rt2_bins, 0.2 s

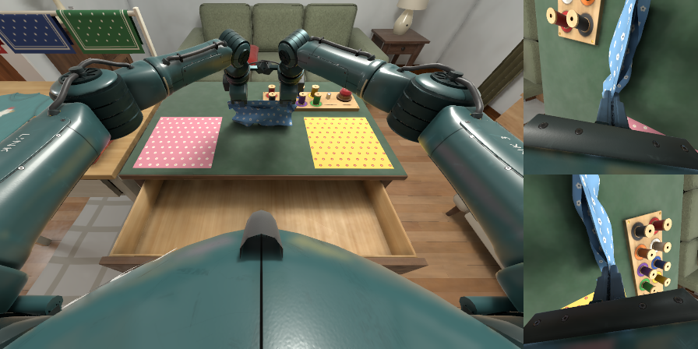R 692 -77 885, 43 0 -90, 90 -2 43, 2. L 693 65 884, 42 0 -91, -91 1 -42, 2. Base. Head 0 52. Camera 104 0 1238, 62 0 -79, 0 -100 0

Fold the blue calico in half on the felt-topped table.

0 121 129 120 128 136 128 242 121 128 119 128 134 128 244 128 128 128 128 128
